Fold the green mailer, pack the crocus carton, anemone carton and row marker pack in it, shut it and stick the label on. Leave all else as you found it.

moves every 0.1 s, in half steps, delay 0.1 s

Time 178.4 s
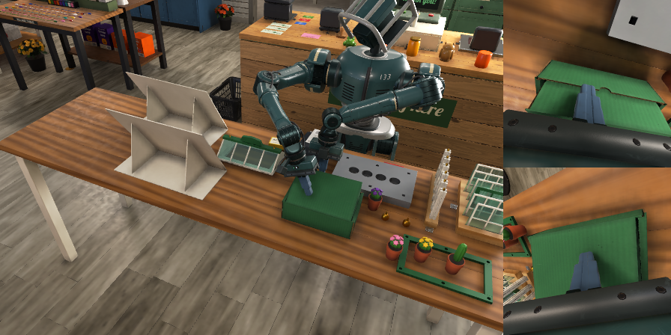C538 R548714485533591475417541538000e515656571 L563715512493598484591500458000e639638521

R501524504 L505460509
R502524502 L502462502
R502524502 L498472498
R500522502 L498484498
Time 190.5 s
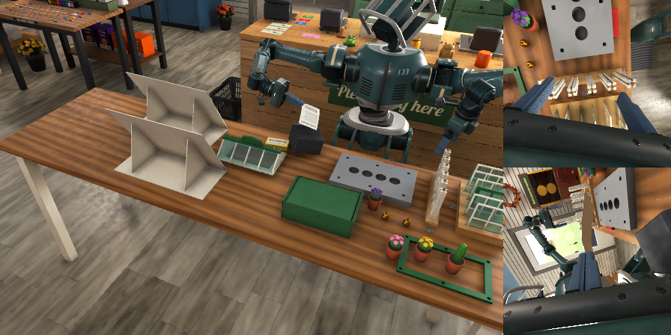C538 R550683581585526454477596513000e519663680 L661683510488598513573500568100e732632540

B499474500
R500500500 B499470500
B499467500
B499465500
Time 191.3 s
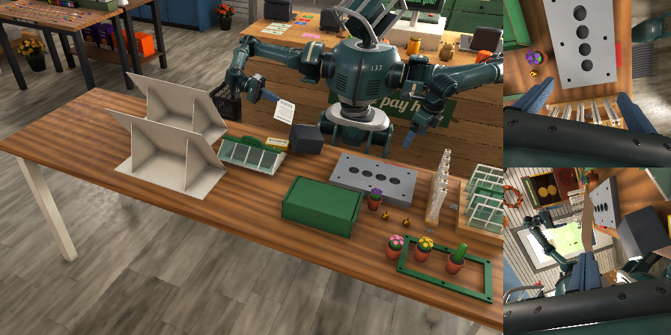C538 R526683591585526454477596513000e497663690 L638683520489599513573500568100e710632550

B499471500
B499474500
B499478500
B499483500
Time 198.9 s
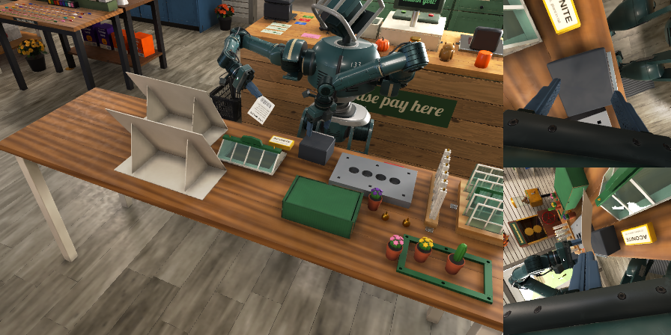C538 R509683599562550439465587535000e487659706 L569711575497599514582494557076e635623552

L512488374496408487500e517486507
R500500500 L513486370494408489500
L513486370494408491500e513514486
L513486370494408491500e515538470
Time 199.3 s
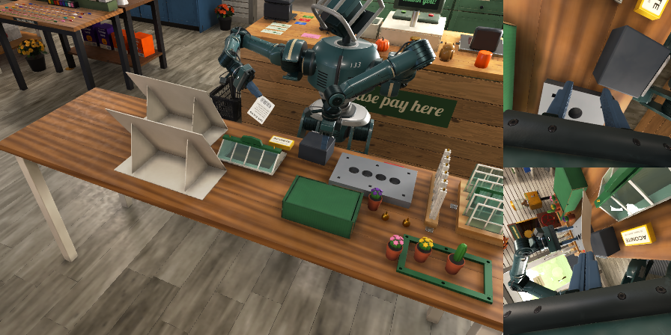C538 R509683599561550439465587535000e487659707 L572708547498600510526491596041e640621553

L513488368495408491500e512550466
L513488370495408493500e501550472
L512490378493408495500e490544478
L510490386493408495500e478538484
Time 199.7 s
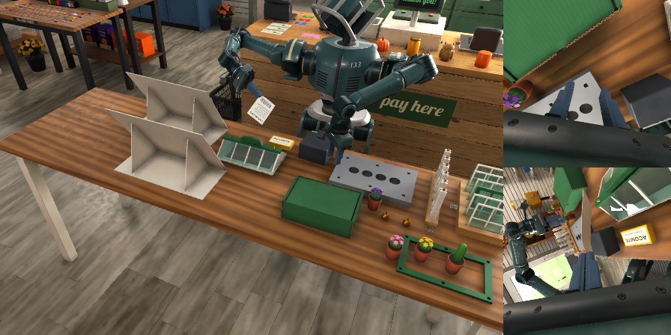C538 R509683599561550439465587536000e487659707 L575705519499600506458494591040e642630546

L510490398493408495500e474538487
L507492414492420497500e471536491
L505494428494446499500
L503494448498474500500
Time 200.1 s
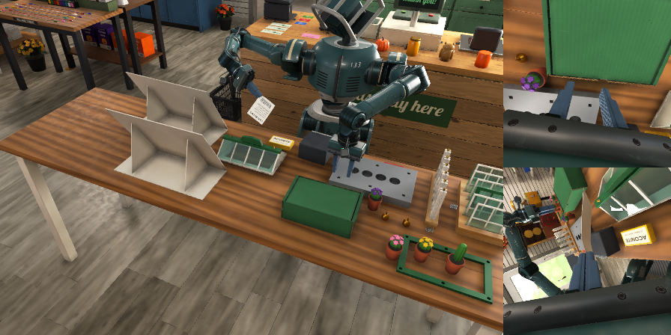C538 R509683599561550439465587535000e487659707 L577703496500600501411500546040e635640543

L503498474
hold
hold
L500498500498500500500
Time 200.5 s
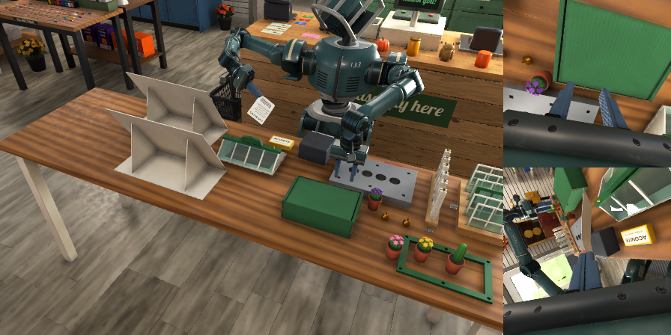C538 R509683599561550439465587535000e487659707 L578703493500600501409500543040e633642543

B505504500
B514511500
B524519500
B531526500
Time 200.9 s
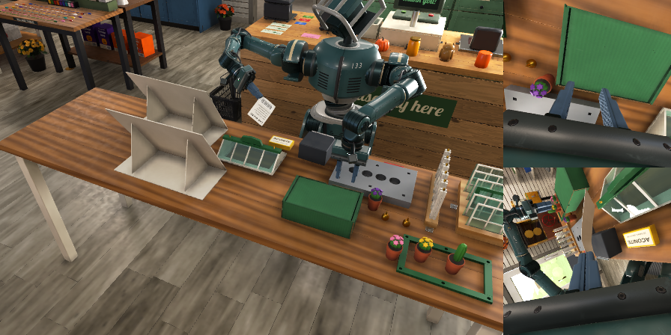C538 R511683592561550439465587535000e489659700 L579702487500600500409500542040e635642537

B534529500
B533527500
B527522500
L498500502 B518514500
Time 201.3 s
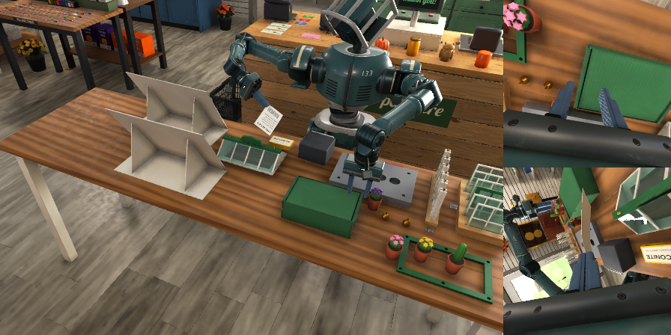C538 R517683575561550439465587536000e494659683 L585703469500600500409500542040e641642519

hold
hold
hold
hold
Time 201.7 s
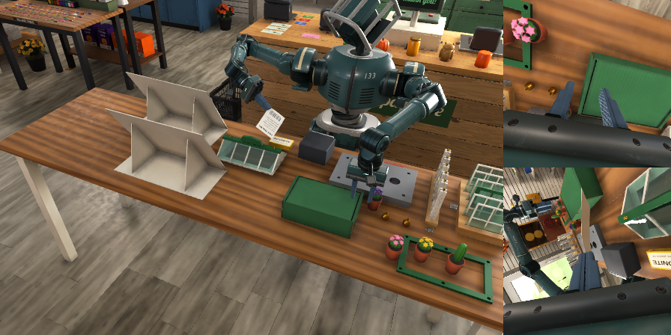C538 R517683573561550439465587535000e495659681 L585702468500600500409500542040e641642517

hold
hold
hold
R515504470
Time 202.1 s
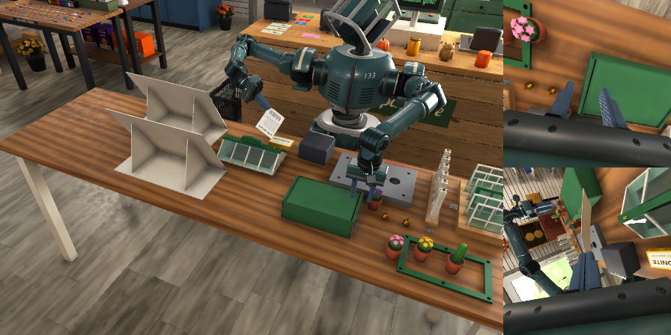C538 R517683573561550439465587535000e495659681 L586702467500600500409500542040e641642518

R531510439
R543514416
R549514405
R555514396
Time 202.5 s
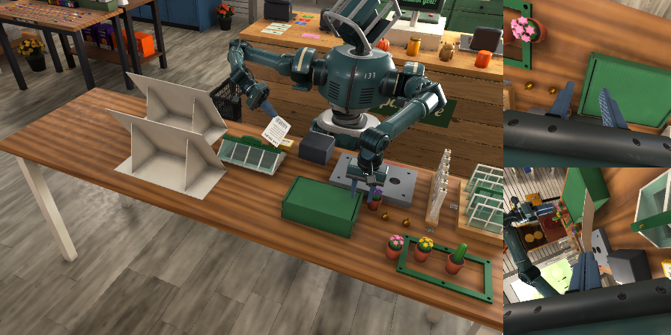C538 R526686556561550439465587536000e484663664 L586702467500600500409500542040e641642517

R556516390
R556516388
R556516388e481536365
R556516388
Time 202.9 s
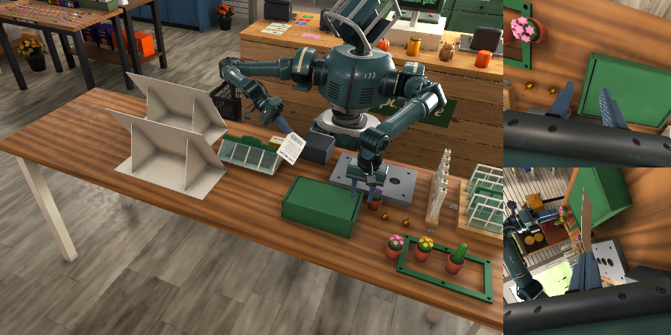C538 R538689533562550439465587535000e477673635 L586703467500600500409500542040e641642517

R556516388
R553516394
R550514401
R544514412
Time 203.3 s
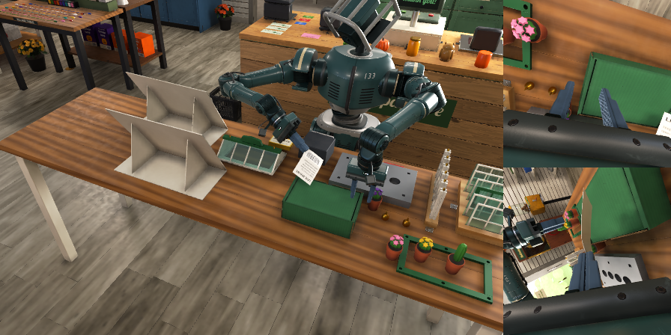C538 R550693510562550439464586535000e481677608 L586702467500600500409500542040e641642518

R536510423
R530510434500502500500
R524508447
R513506470
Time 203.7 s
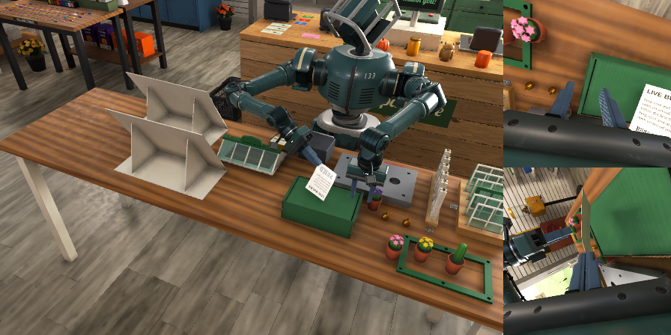C538 R557695496561550439465586536000e486678596 L586702467500600500409500542040e641642518

R504502491
hold
hold
hold
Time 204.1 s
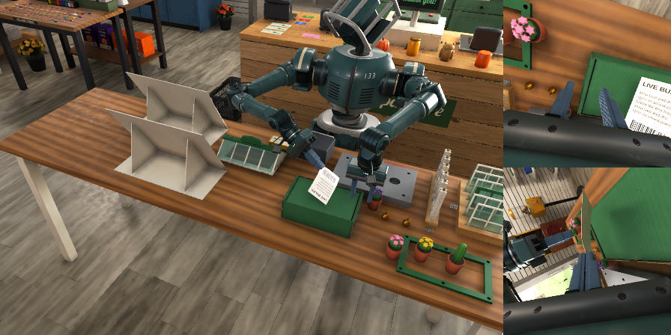C538 R558695494561550439465586536000e488678592 L586702467500600500409500542040e641642518

hold
R511520504
R521542508 L495500503
R512554512 L469506513
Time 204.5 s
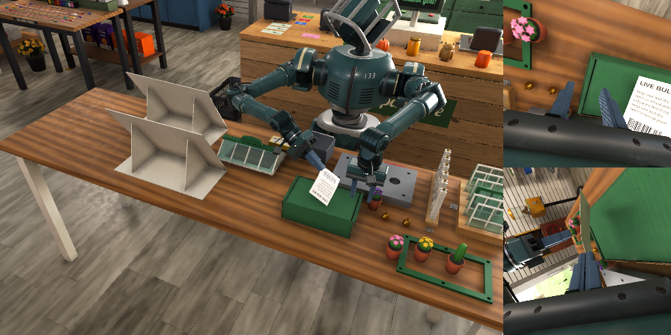C538 R560698495561550439464586536000e488679592 L586702467500600500409500542040e641642517

R493554517 L441512526
R482556519 L418516538
R485552518 L409518543
R490546510 L414526540
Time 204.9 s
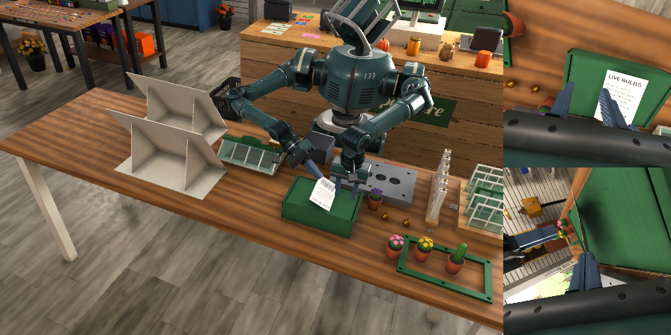C538 R558710498561550439464586536000e487684596 L572705473500600500409500542040e633645519

R493536507 L425536533
R495520503 L451548522
L478558510
L495554503
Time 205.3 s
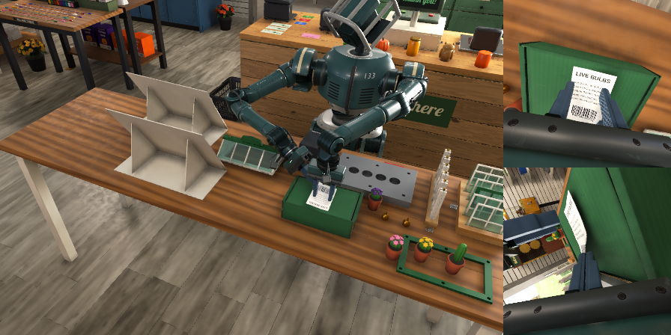C538 R557716500561550439464586535000e487688599 L558716480500600500409500542040e618655525

L498542500
R500500500 L500522500
L500512498
hold
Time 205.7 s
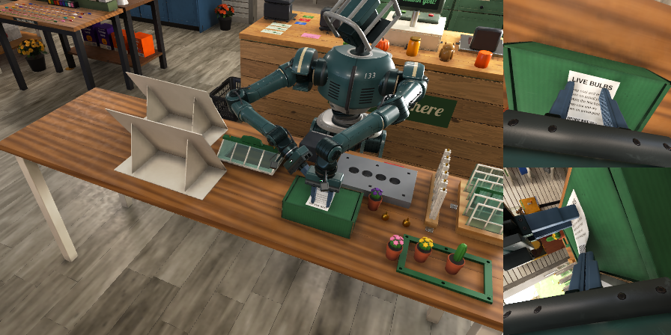C538 R557716499561550439464586535000e487688599 L558720480500600500409500542041e618656524

hold
R500502500500500498514
hold
R500500500500500500500
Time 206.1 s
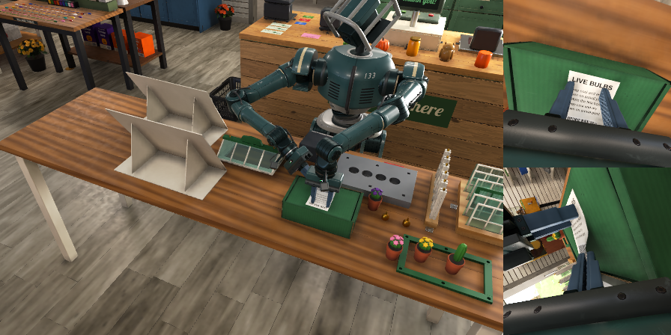C538 R557716500561550439465587535007e487688599 L558720480500600500409500542041e618656524

hold
R496500499
R491496506
R481490517
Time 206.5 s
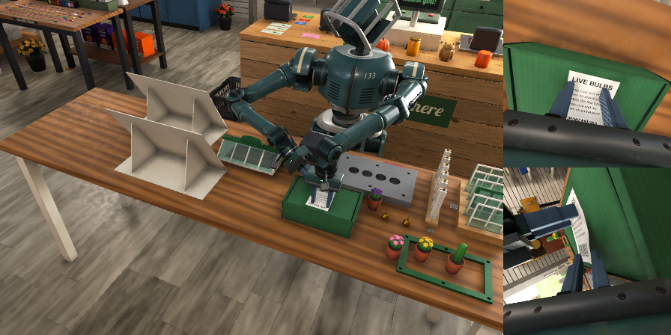C538 R557716500561550438465587535014e487688599 L558720480500600500409500542041e618657524

R464480532
R449472548500500500536
R444458555
R444448555 L500508500
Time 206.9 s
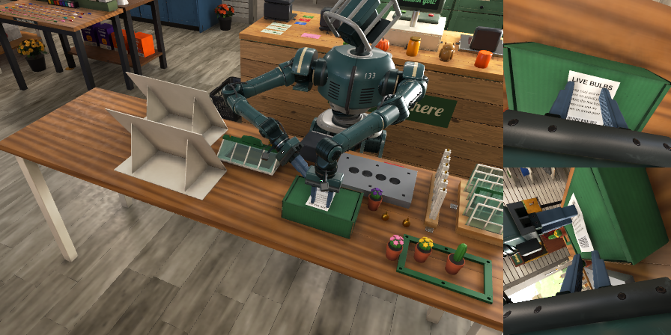C538 R547709510561550438465587535025e481684612 L558720480500600499409500542041e618657524

R448448550 L497496506
R456456543 L496482513
R475474526 L506480534
R492490509 L522490549e552440483
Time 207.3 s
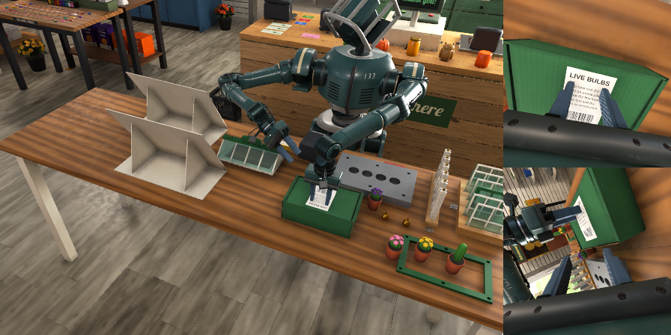C538 R538700519561550438465587535050e478680622 L557718482500600500409500542040e619655524

L521512540
L511528520
L503524509
hold
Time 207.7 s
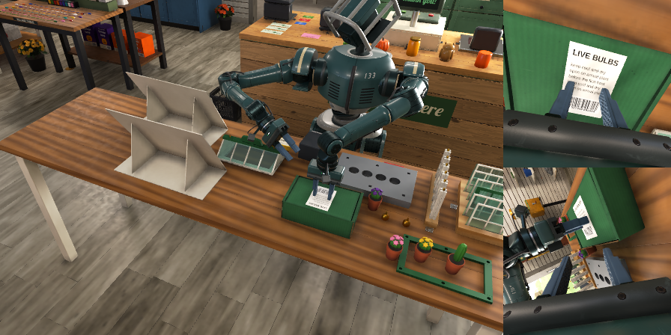C538 R538700519561550438465587535050e478679623 L561720489500600499409500542040e626647522

L501496504
L504484511
L513480529
L524492549
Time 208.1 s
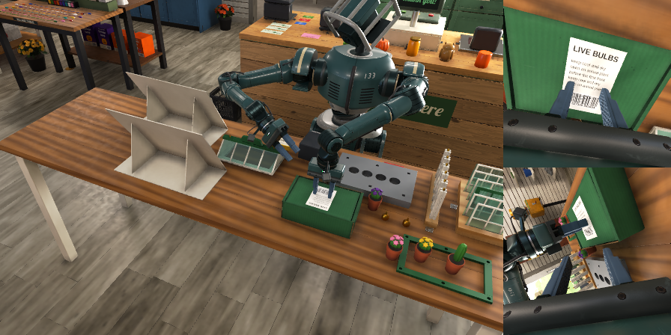C538 R538700519561550438465587535050e478679623 L561718491500600500409500542040e627646521

L521512542
L511526520
L503522507
L500510502
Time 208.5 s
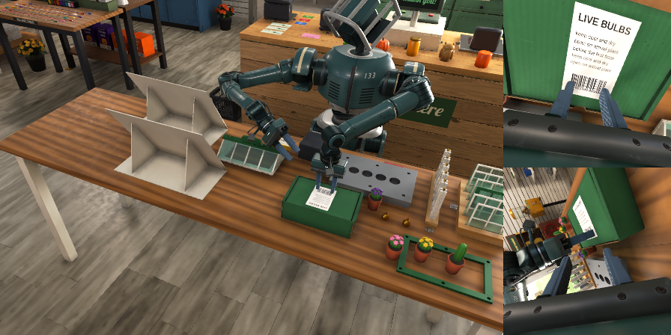C538 R538700519561550438465587535050e478679623 L565720498500600499409500542040e633641521

hold
hold
L504478501
L508446501
L522418502
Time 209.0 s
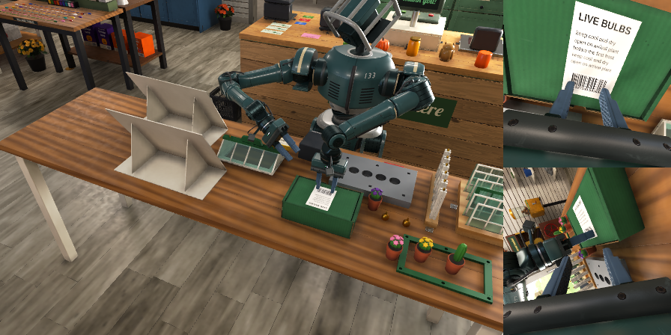C538 R538700519561550438465587535050e478679623 L565717498500600500409500542040e634639521

L540416505
L548424504e551448509
L546434504e549456511
L540446503e543466510
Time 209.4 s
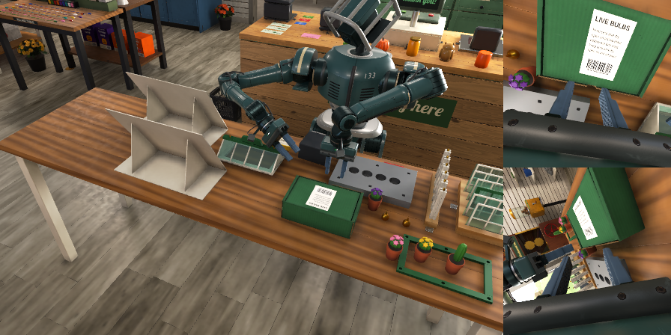C538 R538700519561550438465587535050e478679623 L573702499500600500409500542040e642630522

L534458504
L520476502
hold
hold
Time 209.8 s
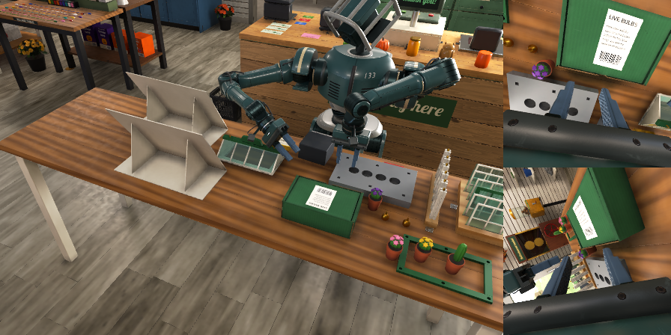C538 R538700519561550438465587535050e478679623 L580693500500600500409500542040e650625524

hold
hold
hold
hold
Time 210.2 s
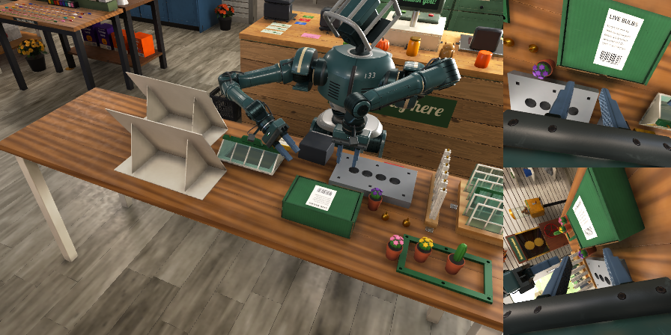C538 R538700519561550438465587535050e478679623 L580693500500600500409500542040e649625524

hold
hold
hold
hold
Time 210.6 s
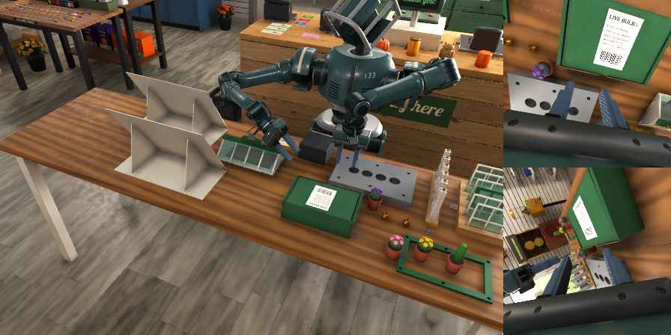C538 R538700519561550438465587535050e478679623 L580693500500600500409500542040e649625524

done
